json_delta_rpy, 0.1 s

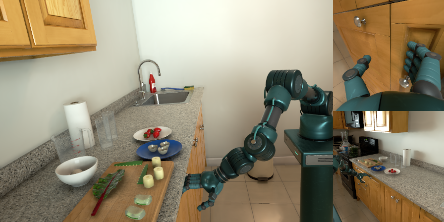R 645 510 770, 77 0 -64, 64 0 77, 86, tips 0 -54 144, 35 50 147, 12 50 147, -12 51 146, -35 50 147. Camera 518 1319 1346, 21 -94 -25, -97 -19 -12

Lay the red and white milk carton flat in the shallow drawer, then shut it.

{"arm": {"position": {"x": -6.6, "y": -0.3, "z": 4.0}, "grip": 0.69}}
